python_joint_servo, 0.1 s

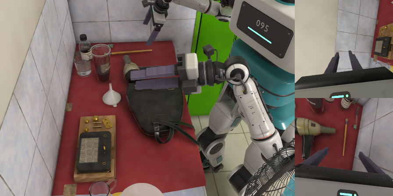R joints -40 30 57 126 37 -94 -3, 200 -610 154, 18 -36 -92, -36 -89 28, 128. L joints 41 10 -33 123 19 -72 125, 558 -25 447, 80 -56 -23, -34 -10 -93, 40. Torso joints 373. Base. Camera 827 500 982, -35 -61 -72, -87 49 1
right.servo_j([-0.697, 0.525, 1.003, 2.197, 0.647, -1.649, -0.048])
right.gripper.move(0.128)
left.servo_j([0.707, 0.173, -0.574, 2.144, 0.337, -1.259, 2.179])
left.gripper.move(0.040)
torso.move(0.373)
base.move(0.000, 0.000, 0.000)

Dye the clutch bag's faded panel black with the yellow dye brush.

right.servo_j([-0.643, 0.609, 0.970, 2.044, 0.707, -1.670, -0.073])
right.gripper.move(0.088)
left.servo_j([0.708, 0.173, -0.574, 2.143, 0.337, -1.259, 2.179])
